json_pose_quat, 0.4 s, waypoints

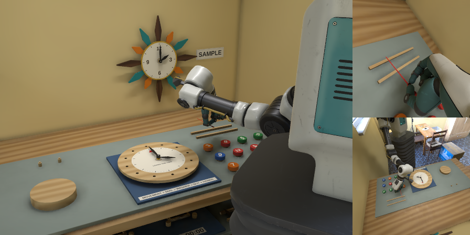R 449 -532 74, 0 0 -100, -15 -99 0, 0, tips 18 35 106, 19 52 108, 7 44 64, -10 41 57, -21 41 52. Base. Camera -30 601 590, 45 -82 -37, -88 -48 0
{"arm": {"position": [0.449, -0.532, 0.074], "rotation": [0.001, 0.997, -0.075, -0.001], "gripper": 0.000, "thumb": [0.018, 0.035, 0.106], "index": [0.019, 0.052, 0.108], "middle": [0.007, 0.044, 0.064], "ring": [-0.010, 0.041, 0.057], "little": [-0.021, 0.041, 0.052]}, "base": [0.000, 0.000, 0.000]}

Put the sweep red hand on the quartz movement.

{"arm": {"position": [0.473, -0.433, 0.074], "rotation": [-0.001, 0.997, -0.074, -0.003], "thumb": [0.018, 0.041, 0.103], "index": [0.020, 0.048, 0.104], "middle": [0.007, 0.045, 0.063], "ring": [-0.010, 0.042, 0.056], "little": [-0.021, 0.042, 0.051]}, "base": [0.000, 0.000, -0.001]}
